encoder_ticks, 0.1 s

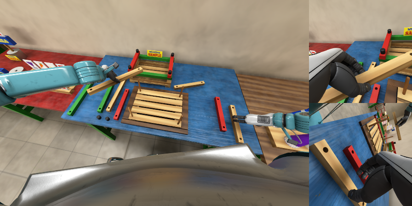R joints 88 101 -133 90 164 -36 -151, 280 -527 57, 39 -13 -91, 31 95 0, 41, tips 15 19 125, 21 74 126, 4 75 125. L joints 84 43 -97 108 -146 66 -63, 556 147 194, 20 -37 -91, -89 -46 -1, 21, tips 15 -28 124, 21 -64 126, 4 -64 125. Torso joints 368. Base. Camera 117 -9 610, 53 -7 -85, -13 -99 0
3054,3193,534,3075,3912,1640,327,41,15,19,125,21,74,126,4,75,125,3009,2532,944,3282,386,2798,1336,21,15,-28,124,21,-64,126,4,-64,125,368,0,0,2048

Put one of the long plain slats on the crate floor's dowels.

3055,3193,533,3075,3912,1639,326,41,15,19,124,21,75,125,4,75,125,3028,2472,953,3261,427,2763,1270,6,17,-43,120,20,-54,122,4,-59,123,368,0,0,2048
